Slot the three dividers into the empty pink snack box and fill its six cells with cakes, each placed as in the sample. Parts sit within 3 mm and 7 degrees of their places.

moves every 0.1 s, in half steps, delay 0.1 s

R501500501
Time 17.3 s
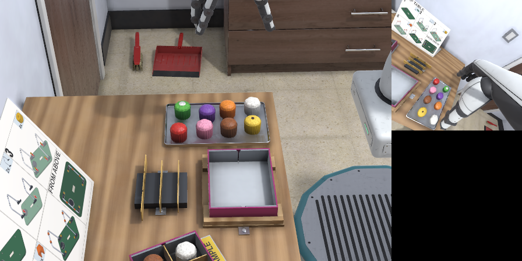C540 R519687568500600500400500497136t521485675i530648677m506649678r482650673l460647646e654619591

hold
Ri501500500m501500500r500485502l500497502
Ri503500500m502500500r501441491l502469509
Rm503500500r502416458l509424494
Ri503501500r503428424l511413455
Rr501466433l506444432
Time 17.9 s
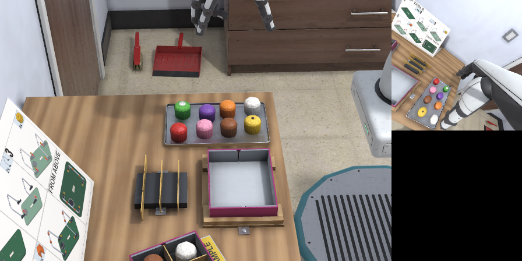C540 R519688568500600501400500497136t521485675i533648677m508649678r484574648l466590651e654619591

Rr501493464l502483451
Rr501500491l501500480
R500498500i500499500r501501497l501501493
R493498493t500506502i500494501m500494500l501501494
R484498482t500511502i500489501m500488500
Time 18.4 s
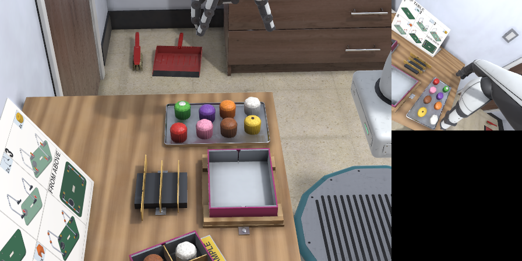C540 R519687567500600501400500497136t521484675i534645678m509649678r486557594l470554587e654619591

R476500471t500511501i500492499m500488500l500501499
R469500463500500503500t500511500i500496498m500488500
R465500459t500509499i500495498m500488500
R466500458t500511500i500490500m500488500
R465500456t500512500i500488500m500488500
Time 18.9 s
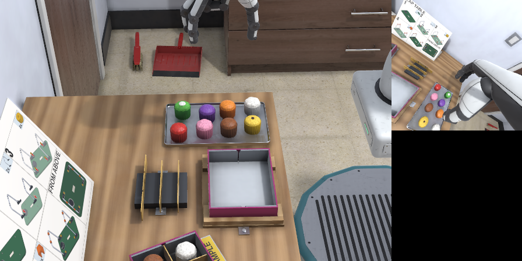C540 R511687558499600501400499498107t522502677i533632678m509629678r486558594l469555585e645618590

R465498459t500512500i500487500m500488500
R465498459498500504500t500511500i500488500m500488500
R466500460t500510500i500488500m500488500
R465500459t500510500i500488500m500488500
R465502459t500510500i500488500m500488500
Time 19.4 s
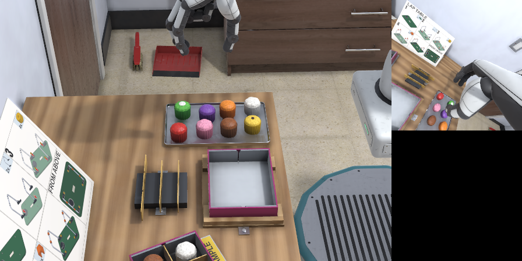C540 R501688546498600501400498498071t522519677i533612678m509611678r486558594l469555585e634618587

R466504460t500509500i500488500m500488500
R466504460t500509500i500488500m500488500
R466506460498500504500t500510500i500488500m500488500
R466510460t500510500i500488500m500488500
R468512459t500511500i500493500m500495500
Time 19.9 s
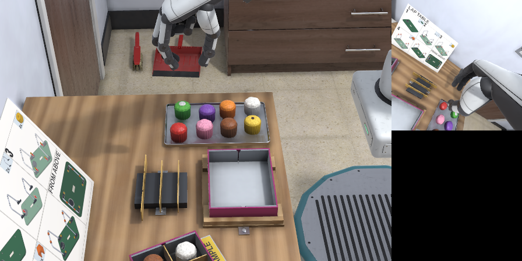C540 R491689534497600501400497498037t522533677i533593678m509592678r486558594l469555585e622619581

R467512462500500503500t500511500i500494500m500495500
R467516462t500504500i500499500m500499500
R469520463t500508498i499493499m500493498r500500498l501500498
R470522465498500504500t500502500i500498500m500499500r500499500l501500500
R472524466t500505499i500497499m500498499l501500500
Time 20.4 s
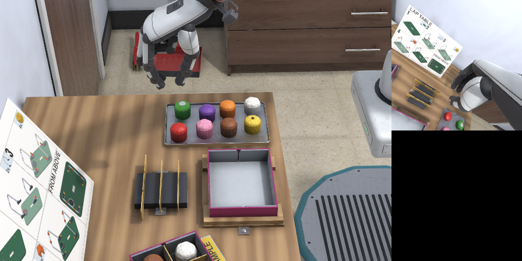C540 R481694523497600501400497498016t522546676i533584678m509583677r486558593l470556584e610623575

R473528465t501515496i499494498m500494498r500500497l500501498
R473534468t500499500i500501500m500501500r500500501l500500501
R476534471t500505499i500498500m500498500r500501499l500500499
R478536474498500504500t499493503i501505502m500505502r500500502l501499502
R480542475i501503501
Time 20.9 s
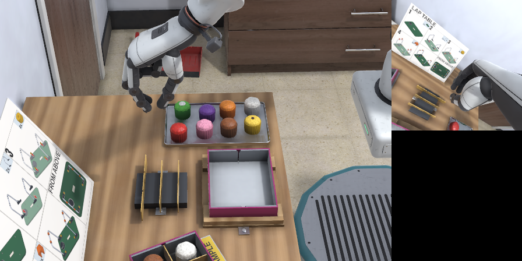C540 R474703514495600501400495498008t522552675i533581677m509582677r486557593l470556584e601628569

R482544478
R484544482
R485546484500500503500
R488550484
R491550487
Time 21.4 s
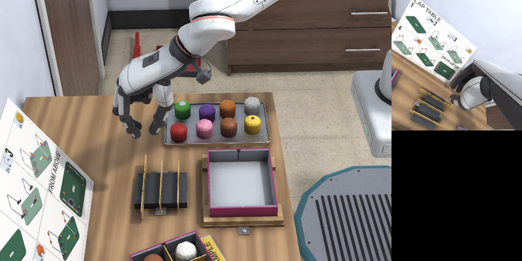C540 R468717508494600501400494497015t521548677i534585678m509585678r486557594l470555585e594633564

R493552490498500504500
R493552493
R496554493
R496550496
R499554499
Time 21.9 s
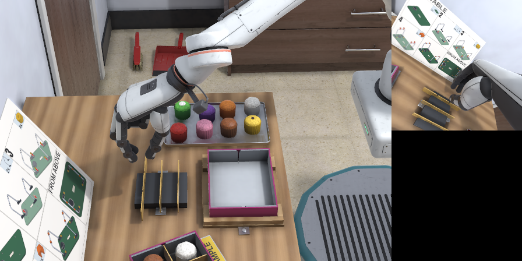C540 R466731505492600501400493497015t521548677i534585678m509585678r486557594l470555585e589637560

R500552500500500503500
R500546500
R500534500
R503520503499500501500
hold
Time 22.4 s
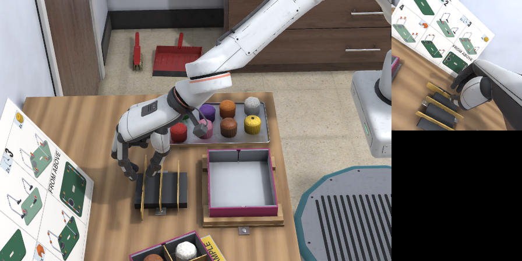C540 R465744504492600501400492497015t521548677i534585678m509585678r486557594l470555585e586641558

hold
hold
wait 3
R503496503
R503494503
hold
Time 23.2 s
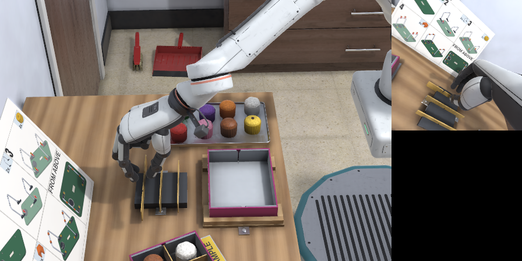C540 R466744504491600500400491497015t521548677i534585678m509585678r486557594l470555585e586640558

hold
R501500501
R501508501
R501516501
R501524501
R501528501
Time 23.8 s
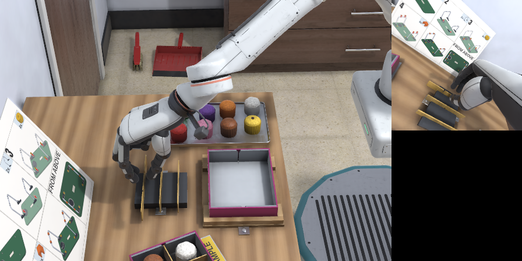C540 R466746504491600500400491497015t521548677i534585678m509585678r486557594l470555585e585641558

R503526503
R503518503
hold
hold
hold
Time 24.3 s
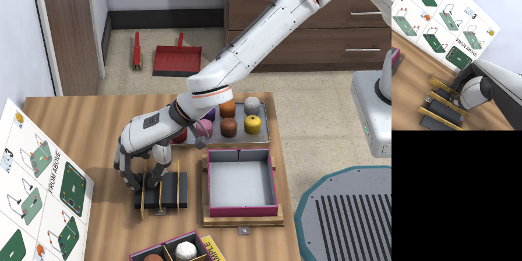C540 R466752504491600500400491497015t521548677i534585678m509585678r486557594l470555585e584643557

R501498501t500507500i500494500m500495500
hold
Ri500494500m500495500
Rt500506500i500493500m500495500
Rt500505500i500494500m500495500
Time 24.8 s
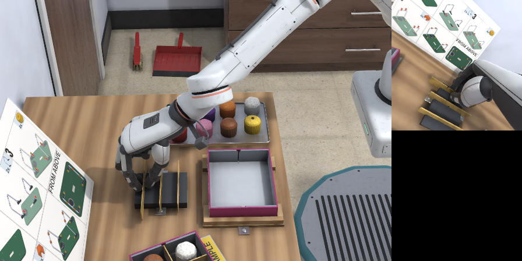C540 R466752504491600500400491497002t521555677i534579678m509579678r486557594l470555585e583643557

Rm500495500
R501492501t501509497i498495498m500497498r500500499l500501499
R501486501t502519493i497491496m500494496r500500496l500500496
R501472501t503526488i496488494m499490493l501500496
R501458501t503525489m499490494r500500496l501501496
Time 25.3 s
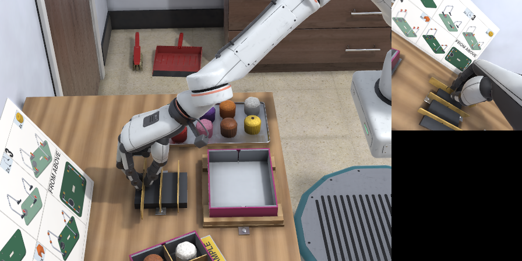C540 R466750504491600500400491497000t521558677i534576679m509576678r486557591l470555582e584642557

R518448502t503525490i497486495m499488495r500500496l501501496
R551442502r500500496
R583444502r500501496l501501497
R607462504r500501496l500501497
R623480506
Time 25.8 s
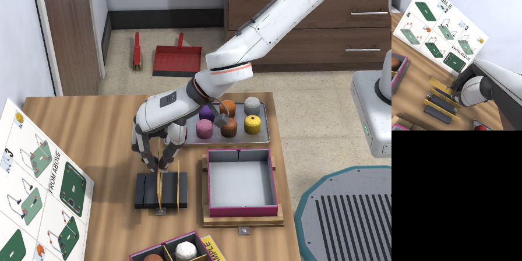C540 R478737504490600500401490497000t521557676i534574678m509575678r486557585l470557577e594634561

R626490506t503526490r499501496l500501497
R627496505
R624500505
R610506504r500502498l500501498
R583512505
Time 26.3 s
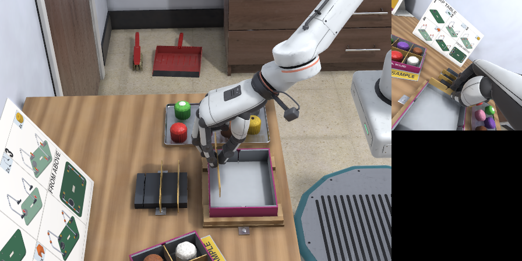C540 R511735505489599499401489497000t521557677i534574678m509575678r486558581l469558574e616622570

R557518502
R531522501r499502499
R513518502
R506510503
hold
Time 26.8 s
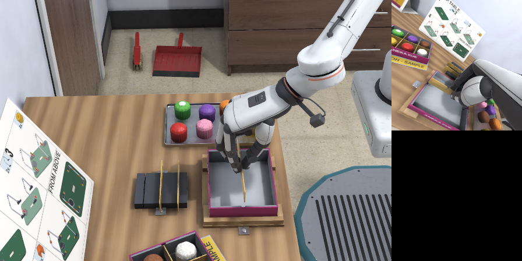C540 R522739506491600500400491497000t521557677i534574678m509575678r485561579l469559572e622621573

hold
hold
R500504500
R500512500500502500500
R500520500
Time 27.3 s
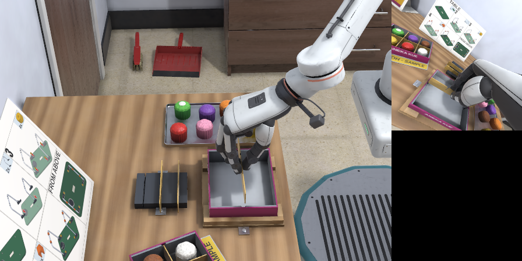C540 R522740506491600500400491497000t521557677i534574678m509575678r485561579l469559572e621621572

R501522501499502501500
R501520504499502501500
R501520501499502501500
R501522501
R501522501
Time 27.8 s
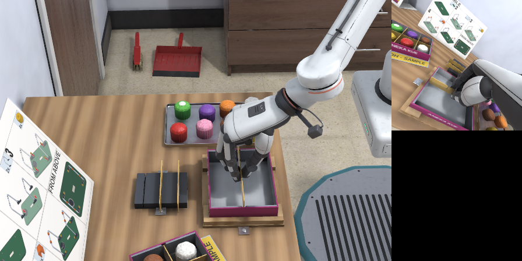C540 R522747505491600500400491499000t521558676i534575679m509576678r485561579l469559572e619622569

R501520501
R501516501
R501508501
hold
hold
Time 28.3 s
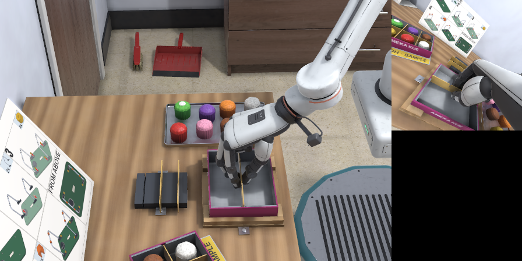C540 R522751505491600500400491499000t521558676i534575679m509576678r485561579l469559572e616623567

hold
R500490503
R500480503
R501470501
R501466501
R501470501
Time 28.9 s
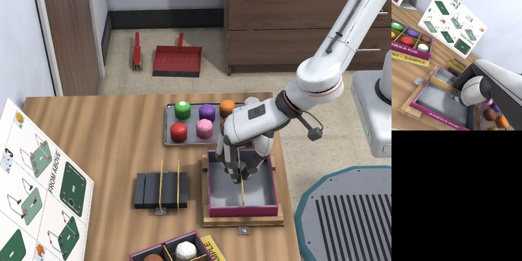C540 R522747505491600499400491499000t521558676i534575679m509576678r485561579l469559572e618622569

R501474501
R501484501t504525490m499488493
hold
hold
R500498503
